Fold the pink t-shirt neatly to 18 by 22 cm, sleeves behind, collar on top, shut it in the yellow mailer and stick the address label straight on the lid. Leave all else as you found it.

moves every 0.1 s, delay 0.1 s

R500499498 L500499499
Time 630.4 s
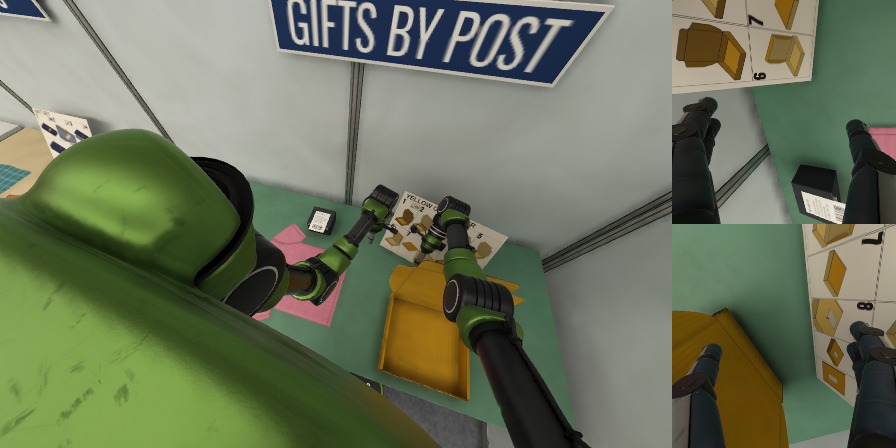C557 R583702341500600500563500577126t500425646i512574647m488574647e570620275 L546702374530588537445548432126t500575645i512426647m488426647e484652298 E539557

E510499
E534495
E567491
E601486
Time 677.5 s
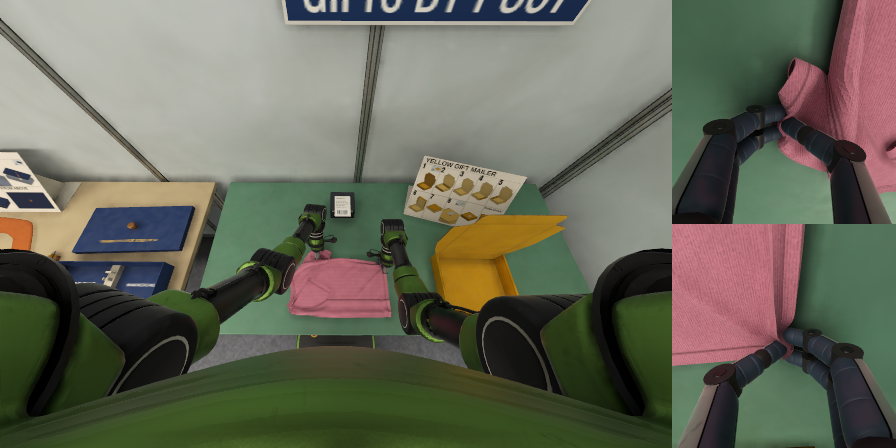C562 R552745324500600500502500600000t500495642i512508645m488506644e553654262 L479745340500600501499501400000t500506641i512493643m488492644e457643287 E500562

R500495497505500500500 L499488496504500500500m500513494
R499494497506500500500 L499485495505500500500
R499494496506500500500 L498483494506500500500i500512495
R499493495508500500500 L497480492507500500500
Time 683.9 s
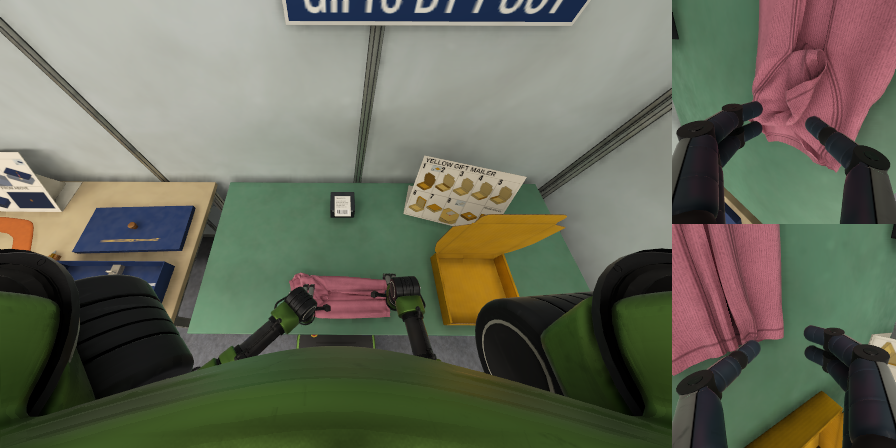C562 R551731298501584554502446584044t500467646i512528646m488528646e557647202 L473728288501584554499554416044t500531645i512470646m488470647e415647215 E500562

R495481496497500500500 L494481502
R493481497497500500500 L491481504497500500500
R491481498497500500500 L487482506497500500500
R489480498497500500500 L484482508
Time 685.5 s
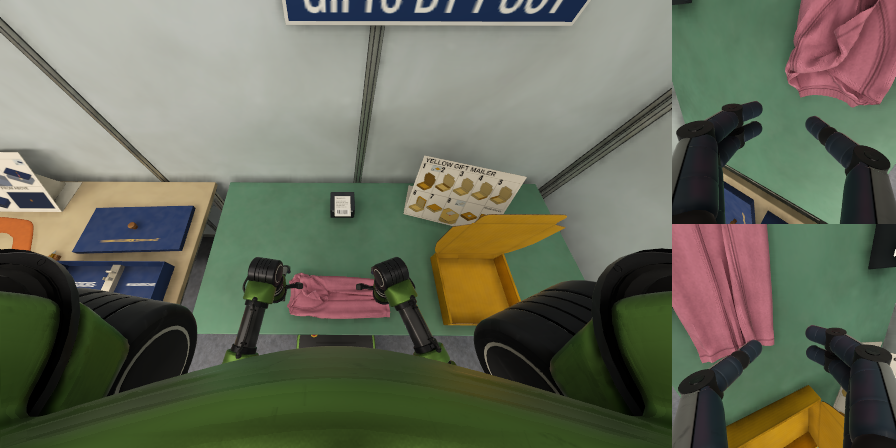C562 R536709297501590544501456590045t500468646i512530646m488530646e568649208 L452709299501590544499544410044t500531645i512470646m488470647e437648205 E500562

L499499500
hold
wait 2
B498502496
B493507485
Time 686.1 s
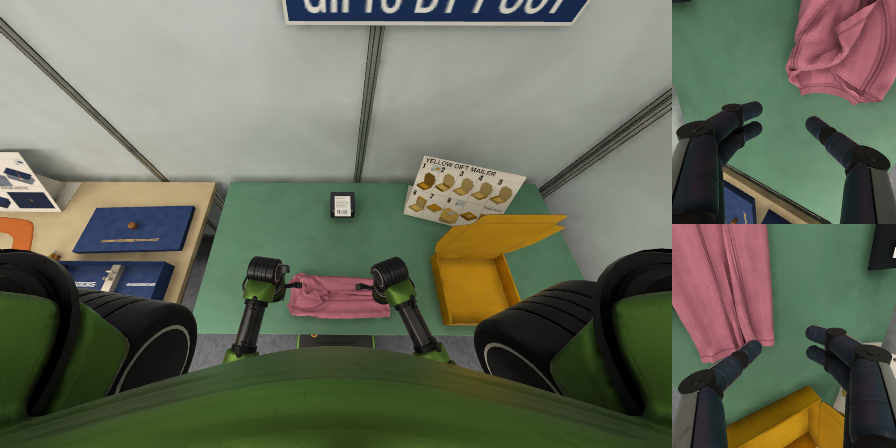C562 R536708297501590544501456590045t500468646i512530646m488530646e568649209 L451709299501590544498544410044t500531645i512470646m488470647e438648206 E500562

B486516469
B479524454
B473531441
R496498496500500500500 B469536432
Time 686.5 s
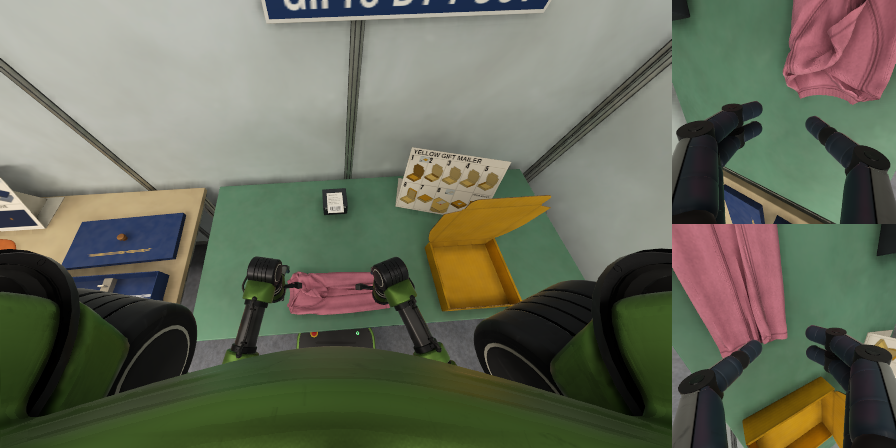C563 R535709296501590544501456590045t500468646i512530646m488530646e568649210 L450709298500590543498543410044t500531645i512470646m488470647e438648204 E500562

B467539427
B467539426
B469536429
B473532437
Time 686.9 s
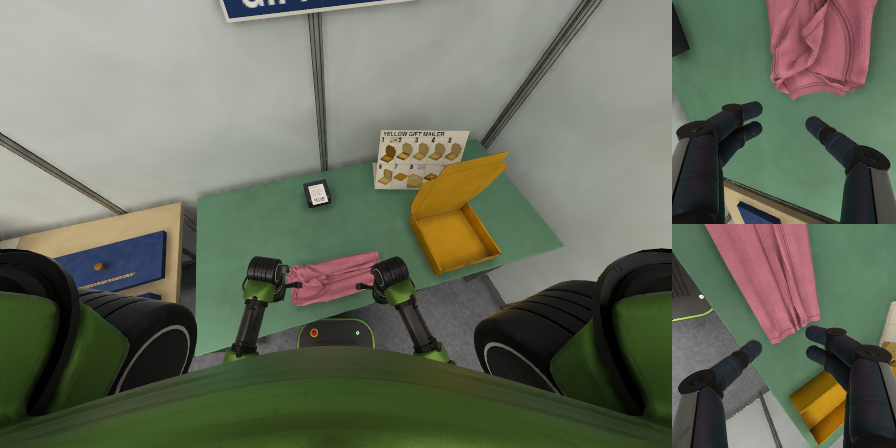C562 R536708298501590544501456590045t500468646i512530646m488530646e570649213 L451709300501590544498544410044t500531645i512470646m488470647e440648207 E500562

B478526449
B484519464
B491510481
hold
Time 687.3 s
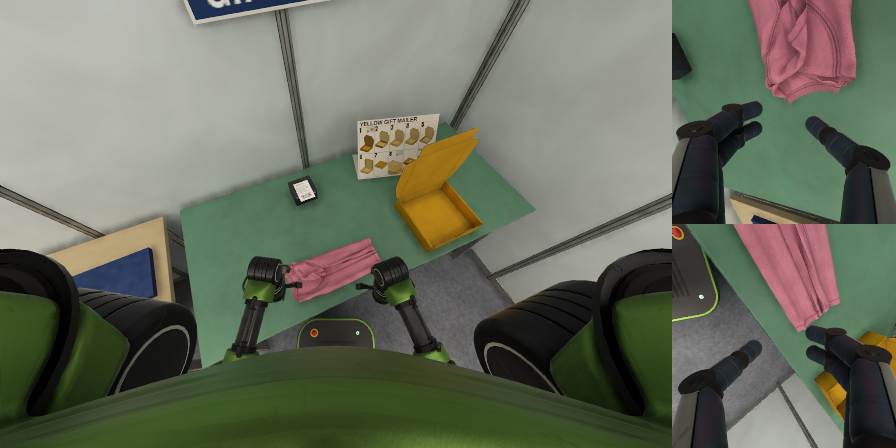C562 R537708298501590544501456590045t500468646i512530646m488530646e569649211 L452709300501590544499544410044t500531645i512470646m488470647e440648207 E500562

hold
hold
hold
hold
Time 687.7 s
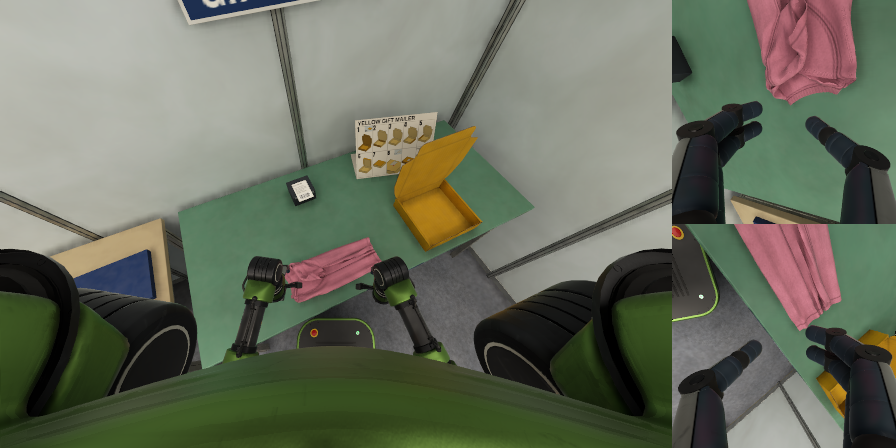C562 R536709297500590543501457590045t500468646i512530646m488530646e567649208 L451709299500590544498544410044t500531645i512470646m488470647e437648205 E500562

hold
R499500499 L499500500500499500500
R501501501500501500500 L501500502500498499500
R503502503499503501500 L503500506499496498500
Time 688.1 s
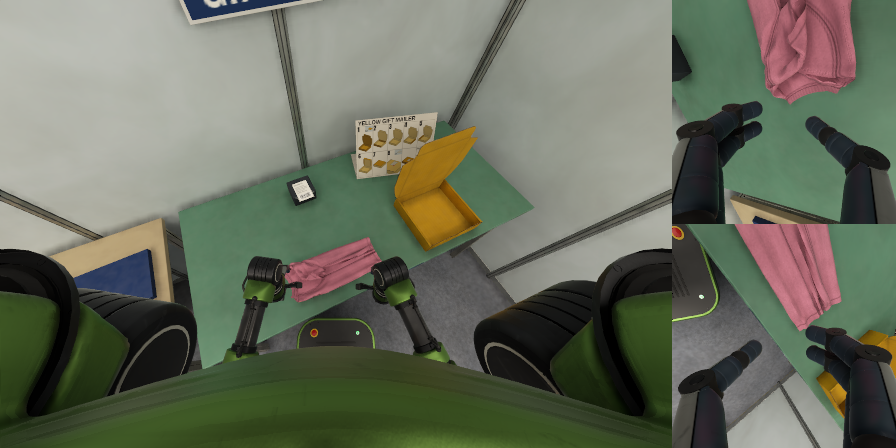C562 R536708297501590544501456590045t500468646i512530646m488530646e568649209 L451709299500590544499544410044t500531645i512470646m488470647e438648206 E500562

R504502505499504501500 L505500508498495497500
R505503506498506501500 L507500511498492497500
R506503508498508501500t500501500 L508501513497490496500t500499500i500501500m500501500
R507505510497510502500i500499500m500499500 L510501517497487494500
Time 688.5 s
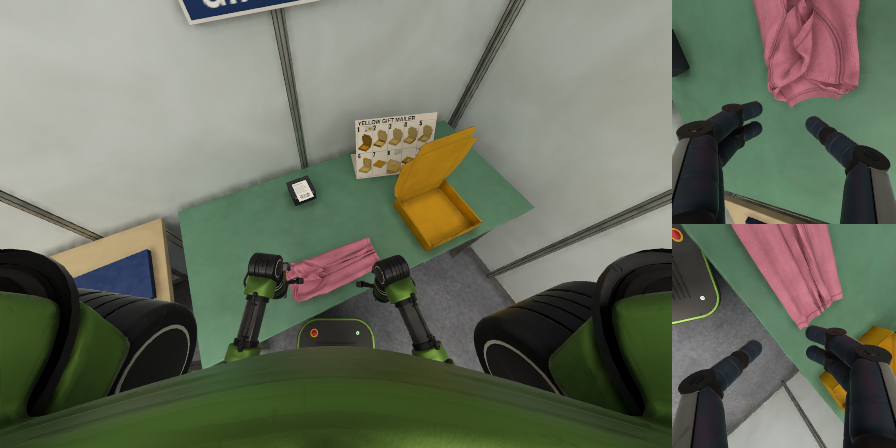C562 R537709298502591542506458590045t500468646i512530646m488530646e566649209 L452709301500591542506542409044t500531645i512470646m488470647e438649208 E500562

R508506511497512503500i500500501m500500501 L512502520496485493500
R510507512496513503500t500504499i500497500m500497500 L515503523496482492500
R511508514496515503500t500502500i500498500m500498500 L518503526495480491500
R511509515496516503500t500504499i500497499m500497499 L521504527495478490500t500496499i500503499m500503499
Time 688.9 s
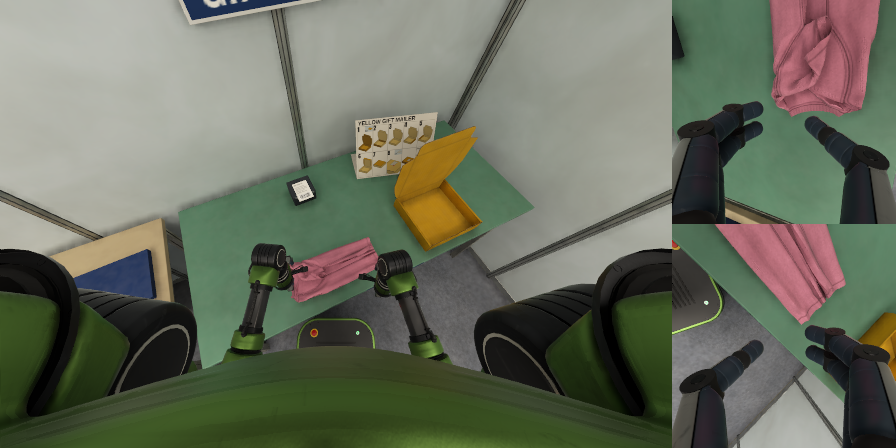C562 R540711302504592539518461590041t500471645i512529647m488529647e562651212 L456710308500592539523537410043t500530645i512471646m488471647e440652216 E500562

R511510515496517503500t500501500i500499500m500499500 L523504528495477490500t500498500i500502500m500502500
R510509515496518504500t500499500 L524505528495476490500t500497500i500503500m500503500
R510509515495518504500t500499500 L525505527494476489500t500500501i500501501m500501501
R509510515495518504500m500499500 L526506526494476489500t500498500i500502500m500502500
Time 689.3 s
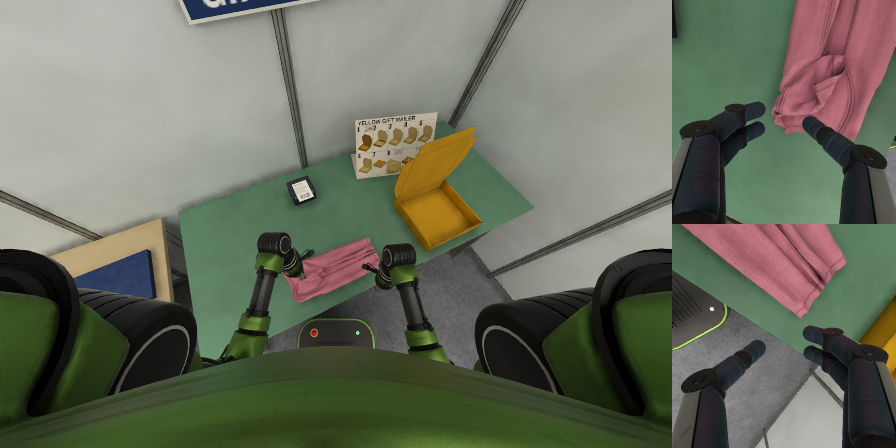C562 R543714306507594533536466587039t500472645i512528647m488528646e558653217 L463711316500594533548529417037t500527645i512473646m488473646e441654226 E500562

R508510515495518504500m500499500 L527506525494476489500t500500501i500501500m500501500
R507510514495518504500t500504499i500497499m500497499 L528507525494476489500
R505510513496518504500t500502500i500498500m500498500 L528507524495476489500
R504510512496518503500t500504500i500497500m500497500 L529507523495476489500t500499500
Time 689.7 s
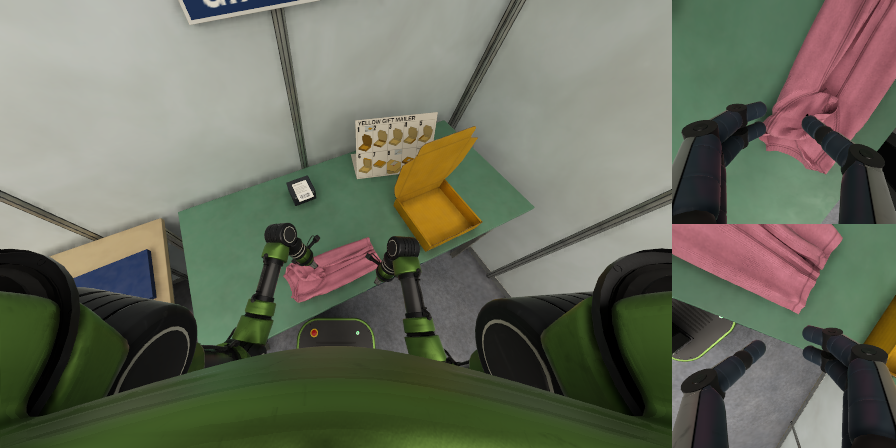C562 R546718311509596526553473580036t500473645i512526646m488526646e555654223 L472713324503596527571517431036t500527646i512474646m488474647e442656235 E500562

R502510512496518503500t500500501i500499501m500499501 L529507522495476489500i500501500m500501500
R501510511496517504500t500503500i500497500m500498500 L531508520494477491500
R501510511497516505500t500500501i500499500m500499500 L532508520493477493500t500498499
R500510510497515505500t500499500m500500499 L535509520492478495500t500499500i500501500
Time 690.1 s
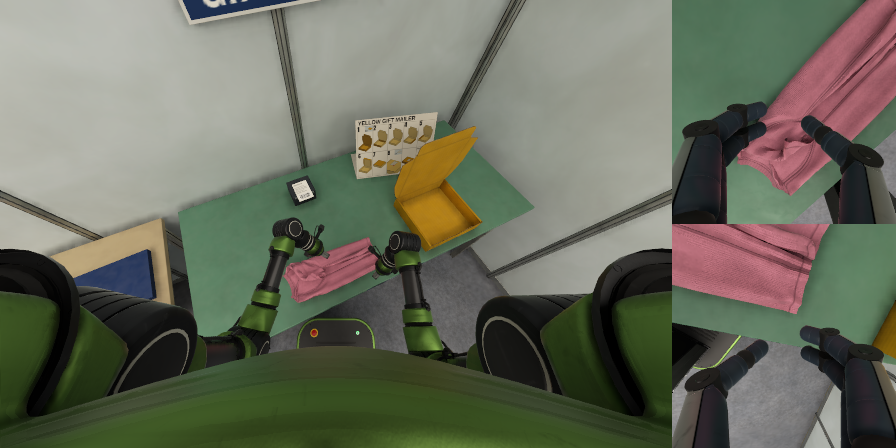C562 R547721315510597520568479570031t500476645i512524647m488524647e554655229 L481716331507597523587505451035t500526646i512475646m488475647e443656242 E500562

R500509511498514505500t500499500m500499500 L538510520492478497500t500499500
R500510510498514505500m500500501 L540510520492478497500i500501500m500501500
R499510510498514506500i500499500m500501500 L542511519492478498500t500499500
R499510510498514506500t500501500m500499500 L543512519492478497500i500501500m500501500
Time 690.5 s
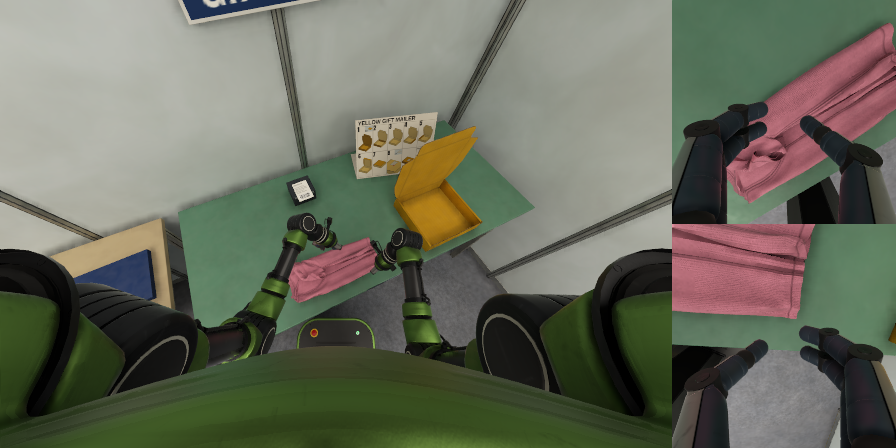C562 R547724318507598516579484559032t500475645i512524647m488524647e554656233 L493719337505599515596499473033t500525646i512476646m488475647e446656250 E500562

R499510509498514506500 L543513518492478497500t500499500
R499510509499514505500t500504499i500497499m500496499 L543514517492478497500t500495499i500503500m500503500
R499511508499515505500t500499500i500499500m500500501 L542514516492478498500t500499500i500499500m500501500
R499512507498515505500t500503500i500497500m500498500 L541514515492478498500t500496499i500502499m500503499
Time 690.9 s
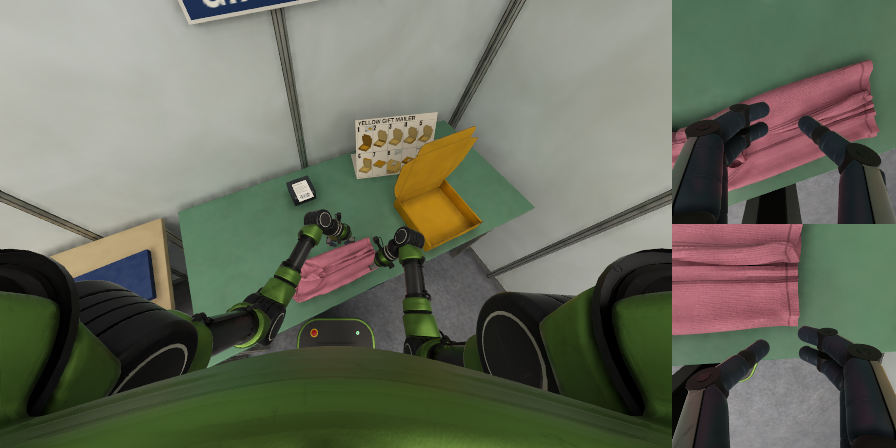C562 R546728321504599513588491546028t500477645i512522646m488522646e554656236 L506724343505600507600495497028t500522645i512477646m488477647e451654260 E500562

R499512507498514506500t500500501i500501500m500501500 L539515514492478498500t500501500i500501500m500501500
R499512506498513505500i500501500 L537515512493479498500i500501500
R499512506498511504500t500499500 L534516511494481499500
R498512504498509503500 L531516510495485500500m500499500
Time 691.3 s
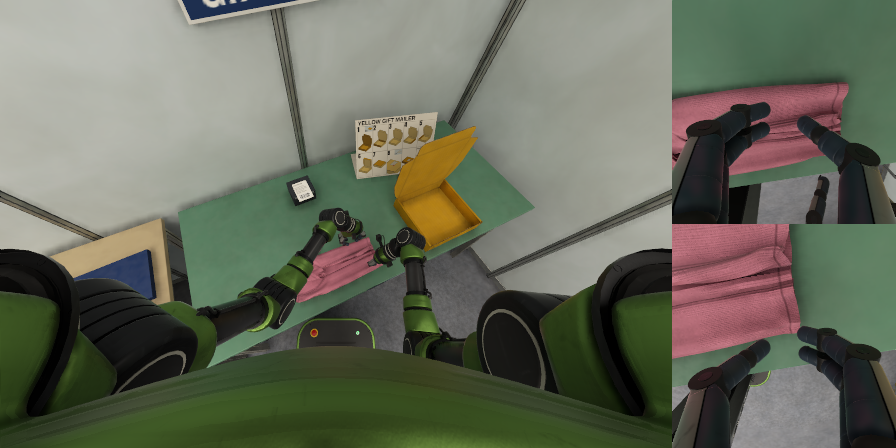C562 R546731323500599511595497532028t500477646i512522646m488522646e554656239 L518729347506600499598495520027t500523645i512478646m488478646e458651269 E500562

R498513503498507502500 L528516509497488501500
R498512503498505502500 L524516507498490501500
R498511503498504501500m500499500 L522515506498491502500
R499510502499504501500 L518514505499492501500
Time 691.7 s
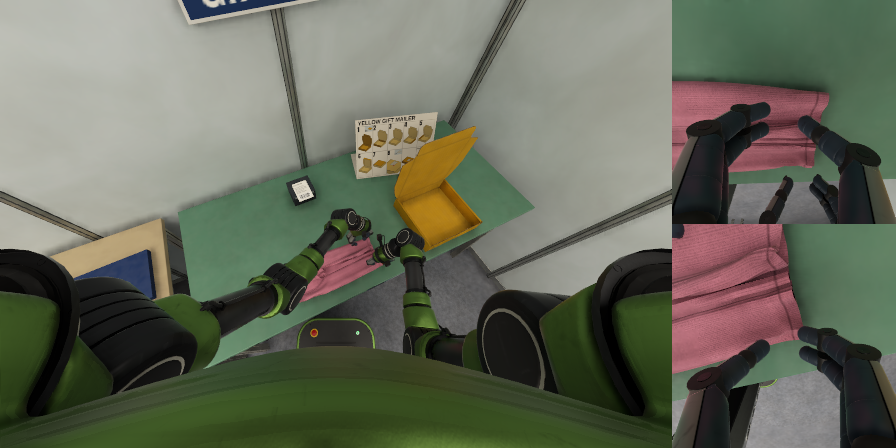C562 R545736325498600508597500525029t500477645i512522646m488523646e554656241 L527734350505600496594497534028t500523645i512478646m488478646e465647277 E500562

R499509501499503501500 L515512504499494501500
R499508500499503501500 L511510502499495501500
R499506500 L508507501499496501500
R499504500 L506505500
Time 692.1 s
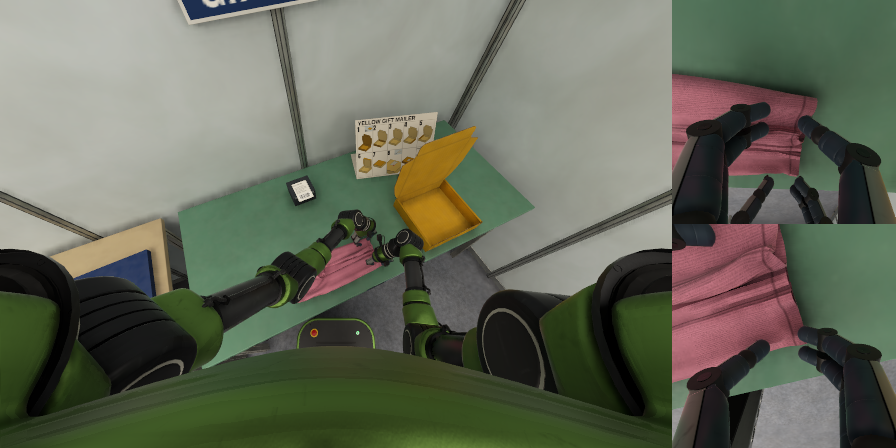C562 R545739325497600507598501522028t500477645i512522646m488522646e554656243 L532738351504600494592499540028t500523645i512478646m488477646e470642283 E500562

R499502500500501500500 L504503500500498500500
hold
hold
hold
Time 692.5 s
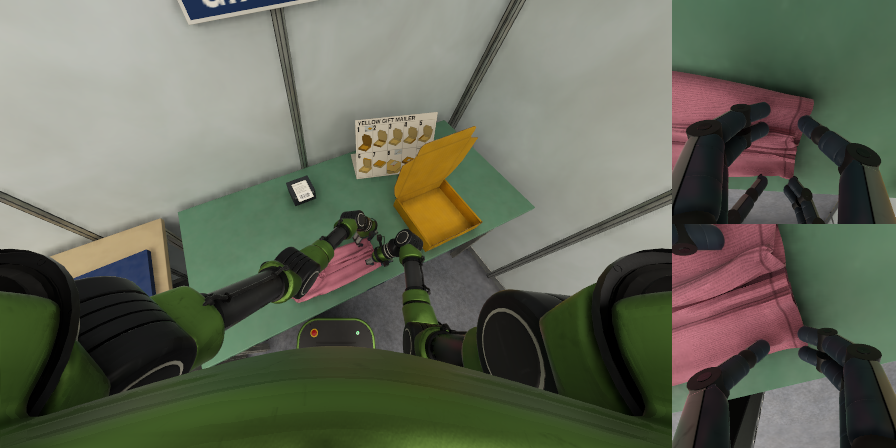C562 R545740325497600507598501521028t500477645i512522646m488522646e554656244 L533740351503600494591500542028t500523645i512478646m488477646e473640286 E500562

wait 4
L499498498
hold
hold
hold
